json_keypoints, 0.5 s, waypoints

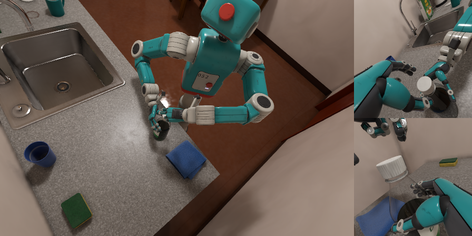R 278 -142 114, 46 84 -29, 88 -48 3, 58, tips 6 -5 81, 16 64 84, 3 62 84, -8 63 81, -20 60 72. L 278 -136 202, -33 -15 -93, -10 99 -13, 48, tips 10 -2 82, 15 -60 83, 4 -60 83, -7 -27 44, -14 -26 39. Camera 643 -200 787, -52 14 -85, -11 97 22
{"right": {"points": [222.1, -242.9, 148.4, 243.7, -123.8, 112.6, 312.1, -161.1, 114.6], "thumb": [5.8, -5.2, 81.3], "index": [15.6, 63.6, 83.9], "middle": [2.9, 61.6, 84.1], "ring": [-7.8, 62.7, 81.1], "little": [-19.6, 60.5, 71.5]}, "left": {"points": [318.6, -117.8, 313.7, 275.2, -102.5, 197.8, 281.7, -170.0, 206.6], "thumb": [9.8, -1.8, 82.0], "index": [15.3, -60.1, 82.9], "middle": [4.3, -60.0, 82.7], "ring": [-7.0, -27.1, 43.5], "little": [-14.3, -26.0, 39.1]}}

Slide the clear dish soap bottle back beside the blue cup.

{"right": {"points": [221.6, -243.3, 147.0, 249.9, -127.9, 111.4, 304.9, -157.9, 113.0], "thumb": [12.5, 33.9, 78.5], "index": [14.3, 50.8, 85.1], "middle": [4.1, 47.1, 81.9], "ring": [-7.2, 54.5, 81.3], "little": [-20.4, 59.5, 71.6]}, "left": {"points": [355.6, -78.8, 286.7, 272.6, -94.6, 194.9, 302.2, -155.7, 204.2], "thumb": [10.0, -1.0, 82.1], "middle": [5.0, -60.0, 82.8], "ring": [-7.1, -27.1, 42.8], "little": [-13.6, -26.2, 39.0]}}
